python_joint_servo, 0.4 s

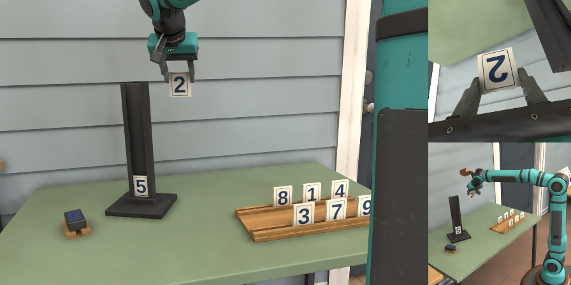R joints -19 -3 97 -27 53 43, 737 146 383, 64 -16 -75, 24 97 0, 55. Camera -139 213 413, 96 -17 -23, -18 -98 -2
arm.servo_j([-0.330, -0.056, 1.695, -0.469, 0.926, 0.749])
arm.gripper.move(0.055)

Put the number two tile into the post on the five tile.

arm.servo_j([-0.472, 0.105, 1.413, -0.564, 1.149, 0.933])
arm.gripper.move(0.045)
